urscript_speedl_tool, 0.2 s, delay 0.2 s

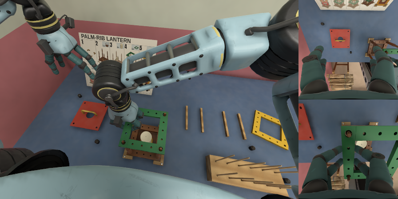R -74 410 168, 3 100 0, 99 -3 -16, 21, tips 18 -18 130, 19 19 131, -19 19 131, -19 -18 131. L -247 283 306, 0 100 0, 98 0 -17, 112, tips 19 66 131, 19 -66 131, -19 -66 131, -19 66 131. Base. Camera 598, 0 84 55, 100 0 0

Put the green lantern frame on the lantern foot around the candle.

speedl(in_tool([0.000, 0.002, 0.014, 0.00, 0.00, 0.00]), a=5) # right
rq_move(240) # right
set_thumb([0.000, 0.000, 0.000]) # right
set_index([0.000, 0.000, 0.000]) # right
set_middle([0.000, 0.000, 0.000]) # right
set_ring([0.000, 0.000, 0.000]) # right
speedl(in_tool([0.000, 0.000, 0.000, 0.00, 0.00, 0.00]), a=5) # left
rq_move(0) # left
set_thumb([0.000, 0.000, 0.000]) # left
set_index([0.000, 0.000, 0.000]) # left
set_middle([0.000, 0.000, 0.000]) # left
set_ring([0.000, 0.000, 0.000]) # left
set_base([0.000, 0.000, 0.00])
